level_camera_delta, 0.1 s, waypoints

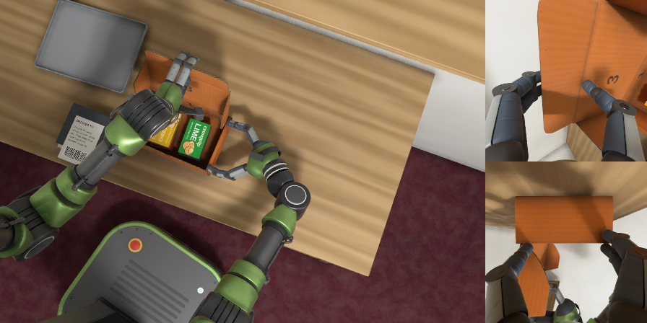R -44 1450 262, -83 43 35, -35 8 -93, 105, tips 0 -61 146, 12 61 146, -12 61 146. L -118 1284 404, 33 52 79, -20 85 -48, 50, tips 0 34 146, 12 -33 147, -12 -33 147. Base. Camera 2309, 0 99 15, 100 0 0

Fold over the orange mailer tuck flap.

R498516498499500497498t500499499i500497501m500497502 L498516496535500485499t500501500i500499500m500500500 B500500500
